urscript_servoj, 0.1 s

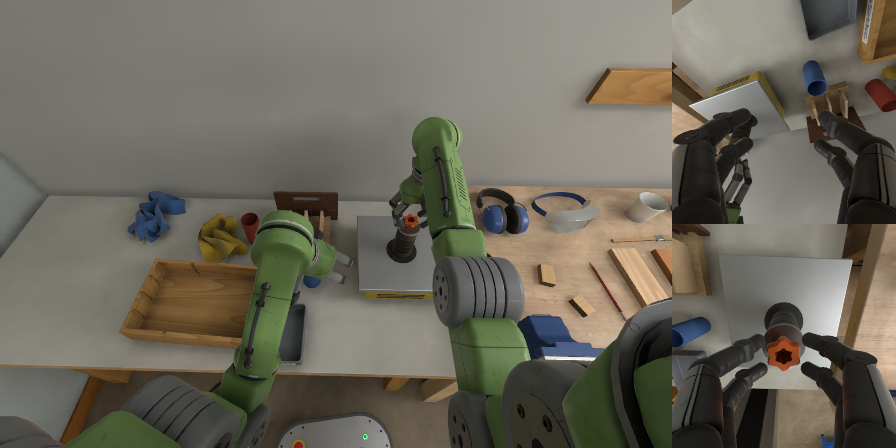R joints 8 4 81 16 44 -124 131, 566 -266 154, 0 0 -100, -9 -100 0, 39, tips 18 -27 146, 18 27 147, -18 27 146, -18 -28 147. L joints -32 24 -28 145 65 -153 -25, 442 -25 199, 37 -23 -90, 52 85 0, 72, tips 18 44 147, 18 -44 147, -18 -44 147, -18 44 147. Torso joints 845. Base. Camera 107 -10 788, 59 -7 -80, -13 -99 0
servoj([0.1384, 0.0631, 1.4104, 0.2759, 0.7595, -2.1727, 2.2842]) # right
rq_move(177) # right
set_thumb([0.018, -0.027, 0.146]) # right
set_index([0.018, 0.027, 0.147]) # right
set_middle([-0.018, 0.027, 0.146]) # right
set_ring([-0.018, -0.028, 0.147]) # right
servoj([-0.5536, 0.4130, -0.4805, 2.5278, 1.1292, -2.6784, -0.4404]) # left
rq_move(110) # left
set_thumb([0.018, 0.044, 0.147]) # left
set_index([0.018, -0.044, 0.147]) # left
set_middle([-0.018, -0.044, 0.147]) # left
set_ring([-0.018, 0.044, 0.147]) # left
set_torso([0.845])
set_base([0.000, 0.000, 0.0000])

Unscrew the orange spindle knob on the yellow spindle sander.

servoj([0.1380, 0.0617, 1.4104, 0.2773, 0.7591, -2.1720, 2.2795]) # right
rq_move(182) # right
set_thumb([0.018, -0.025, 0.146]) # right
set_index([0.018, 0.024, 0.147]) # right
set_middle([-0.018, 0.025, 0.146]) # right
set_ring([-0.018, -0.025, 0.147]) # right
set_index([0.018, -0.045, 0.147]) # left
set_middle([-0.018, -0.045, 0.147]) # left
